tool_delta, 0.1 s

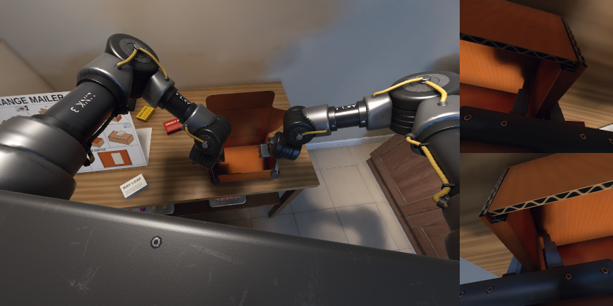R 154 651 377, -4 90 42, -99 1 -10, 25. L -78 651 350, -4 91 42, -99 0 -10, 22. Base. Head 8 60. Camera 1475, 0 87 50, 100 0 0

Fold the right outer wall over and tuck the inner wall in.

R485499457499495499501 L488501459500495500508 B500500500 E499500
